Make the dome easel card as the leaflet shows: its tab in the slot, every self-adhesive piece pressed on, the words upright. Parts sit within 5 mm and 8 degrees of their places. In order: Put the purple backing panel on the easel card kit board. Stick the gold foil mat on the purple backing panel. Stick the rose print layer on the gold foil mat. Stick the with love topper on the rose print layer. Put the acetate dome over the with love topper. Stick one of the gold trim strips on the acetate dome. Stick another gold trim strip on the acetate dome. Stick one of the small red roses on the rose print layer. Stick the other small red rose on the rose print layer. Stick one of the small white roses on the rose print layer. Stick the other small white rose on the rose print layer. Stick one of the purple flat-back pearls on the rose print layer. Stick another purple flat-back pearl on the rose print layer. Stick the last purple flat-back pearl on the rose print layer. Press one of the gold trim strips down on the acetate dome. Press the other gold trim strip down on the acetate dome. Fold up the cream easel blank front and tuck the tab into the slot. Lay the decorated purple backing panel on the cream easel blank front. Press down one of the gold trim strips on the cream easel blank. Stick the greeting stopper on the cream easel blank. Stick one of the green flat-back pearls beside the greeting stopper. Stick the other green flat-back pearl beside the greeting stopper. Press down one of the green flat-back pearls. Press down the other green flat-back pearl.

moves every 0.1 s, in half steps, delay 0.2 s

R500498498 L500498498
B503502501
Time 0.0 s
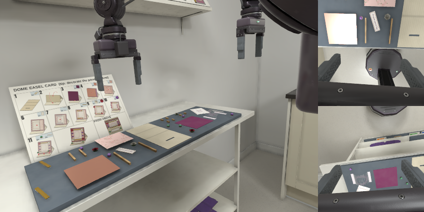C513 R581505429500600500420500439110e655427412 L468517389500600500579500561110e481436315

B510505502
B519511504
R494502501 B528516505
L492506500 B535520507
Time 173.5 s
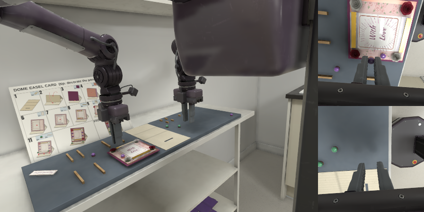C513 R525562433500600500567500425021e584457461 L459562391500600500566500425011e424464333

R597500572500500498500
R595498571
R595498571
R593498571
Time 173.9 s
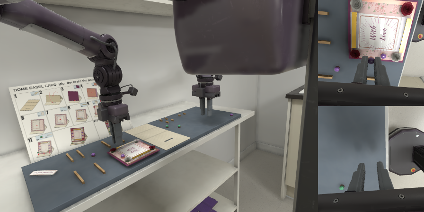C513 R546562449500600500566500425021e613460454 L459562391500600500566500425011e424464333

R595498571
R594498569
R583498561
R566498547
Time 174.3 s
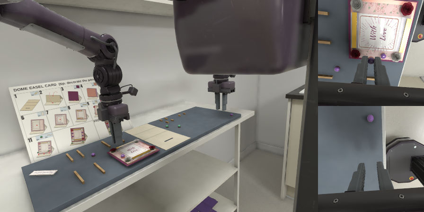C513 R568562465500600500566500425021e631463442 L459562391500600500567500425011e424464333

R537498526
hold
hold
R498498498500502500500
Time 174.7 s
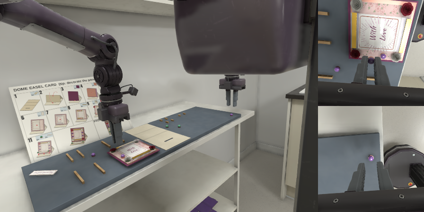C513 R582562476500600500566500425021e637465436 L459562392500600500567500425011e424464333

hold
hold
hold
hold
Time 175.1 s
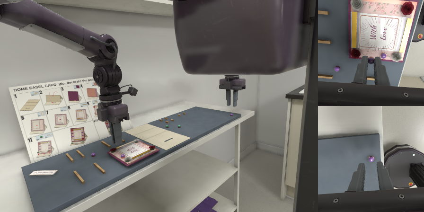C513 R582562477500600500565500424021e637464436 L459562391500600500567500425011e424464333

R497498495 L497500495
R495498493 L495500495
R495496493
hold
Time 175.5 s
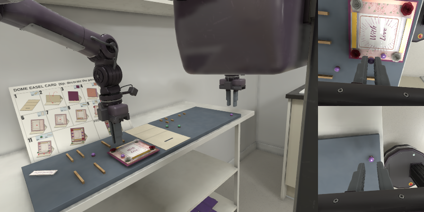C513 R582562476500600500565500424021e637464436 L459562391500600500566500425011e424464333

hold
hold
R500520498 L498516500
R500542498 L498532500
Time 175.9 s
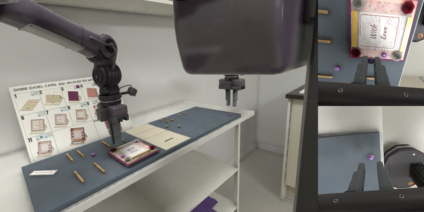C513 R582562476500600500565500424021e637464436 L458562391500600500567500425011e424464333

R500548498 L498538500
R500542498 L498536498
R501528496 L501526496
R501512496 L501516496
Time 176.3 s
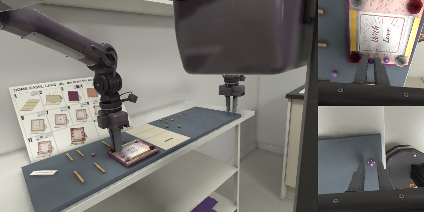C513 R582571476500600499565500424021e635464439 L458569392500600500567500425011e424467334

R500502498502500500500 L501510496
hold
hold
R498498498500500500488
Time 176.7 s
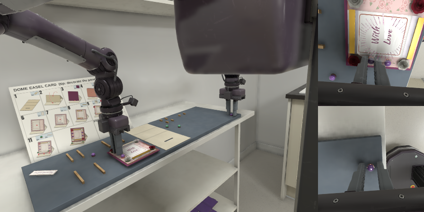C513 R582574476500600500565500424021e633464440 L458571392499600501566501425011e424469334

hold
hold
hold
L501508496498500500507
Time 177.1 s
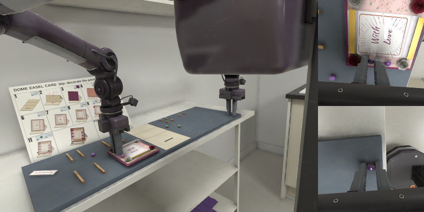C513 R582574476500600500565500424012e633464440 L458571392500600500566501425011e424469334

L501506496
L501504496
hold
hold
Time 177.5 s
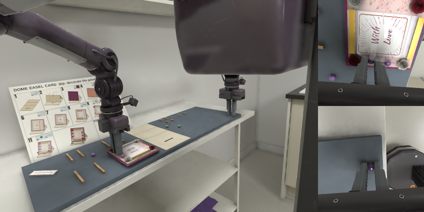C513 R582574476500600500565500424012e634464440 L458571392499600499566500425011e424469335

L501504496
hold
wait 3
R498472498 L501472496
R493446492 L497446497502498500503
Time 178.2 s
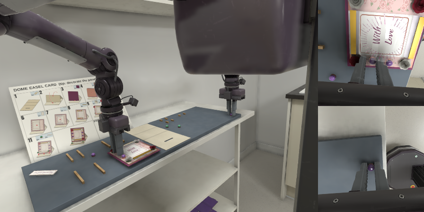C513 R582574476500600500565500424012e634464440 L458571392500600499566500425018e425469335

R469442473 L479452502502500500500
R442454453 L458474505
R419474440 L425490515e497484493
R406492431 L405498523500502498500e498486498
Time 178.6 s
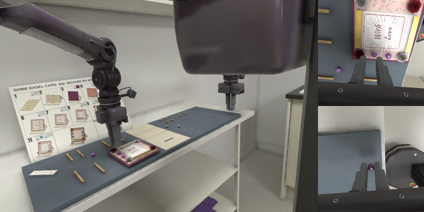C513 R579565474499600500565501424012e636464438 L457563392499600500566501425018e423465333

R403500428 L416500521
R405500427500498500500 L438500513500502500500
R407498425 L469498504
R407498425
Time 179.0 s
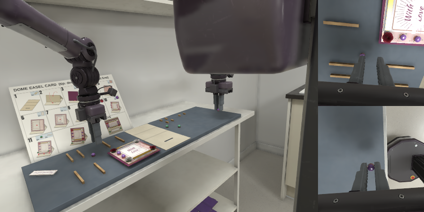C513 R559562460500600500565500424012e625462447 L439562397501600500566500425021e423462331

R407498425 L503498497
R405498427e380502538
R403498428e374504526
R405500429e372506514
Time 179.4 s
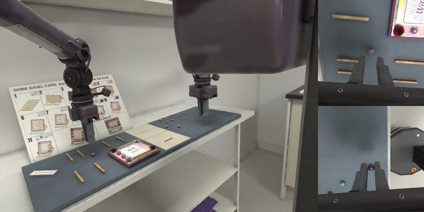C513 R538562444500600501566500425012e604463458 L435562398500600500565500424021e423462331

R405500427
R405498427500498500500
R407498427
R407498425e378490466
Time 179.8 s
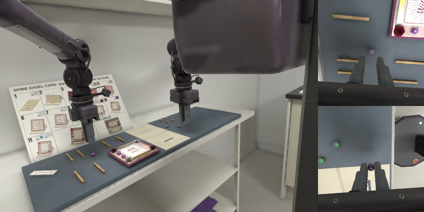C513 R516562428500600500566500425012e575464461 L435562398500600500565500424021e423462331

R407498427e381482454
R408498431
R421498438
R437498450
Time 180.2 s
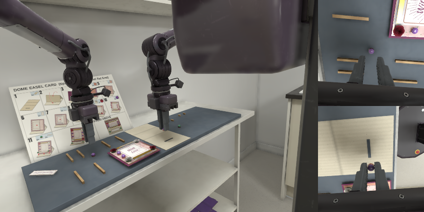C513 R495562412500600501567500425012e548464453 L435562398500600500565500424021e423462331

R467500473
hold
R504498501
hold
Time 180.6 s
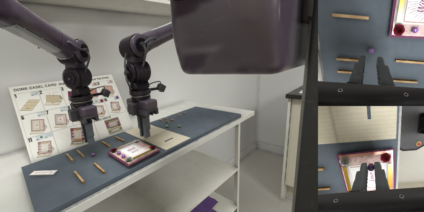C513 R480562401501600501567500425012e534466444 L434562397500600500565500424021e423462331

hold
hold
R504500501
R505500503
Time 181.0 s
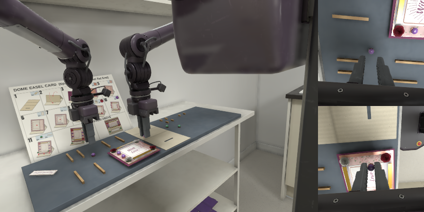C513 R481562401500600500567500425012e534466444 L435562398500600500565500424021e423462331

hold
hold
hold
hold
